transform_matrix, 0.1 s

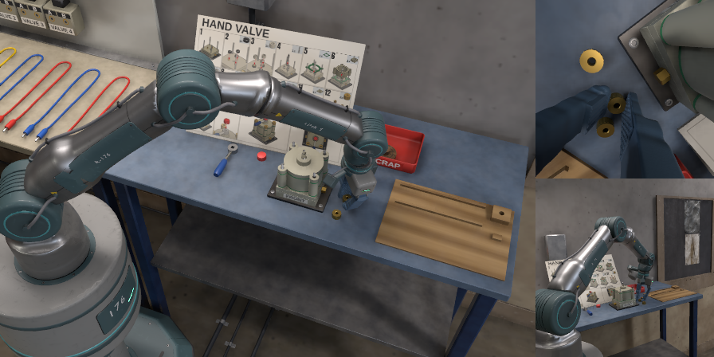R 585 378 13, -13 17 -98, -60 77 21, 18. Base. Camera 730 -507 1055, -24 62 -75, 94 35 -1
matrix: -0.790 -0.599 -0.130 0.585 -0.613 0.772 0.167 0.378 0.001 0.212 -0.977 0.013; gripper: 0.018
base: 0.000 0.000 0.000

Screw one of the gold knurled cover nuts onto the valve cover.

matrix: -0.791 -0.597 -0.132 0.586 -0.612 0.773 0.167 0.377 0.002 0.213 -0.977 0.020; gripper: 0.000
